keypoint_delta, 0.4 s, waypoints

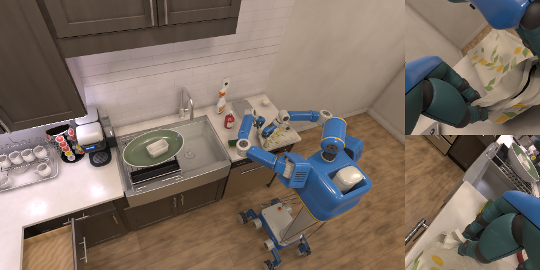R 598 1440 1215, 0 100 0, -94 0 -34, 1, tips 15 36 125, 22 51 126, 5 51 127. L 560 1441 1321, 8 100 4, -91 9 -40, 1, tips 16 -35 125, 21 -51 126, 6 -50 125. Base. Camera 2475, 5 77 64, 100 -7 0

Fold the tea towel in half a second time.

R537470515488501496497500499t506541478i496474486m500483490 L535470514502499500494500497t504458478i497527486m499513493
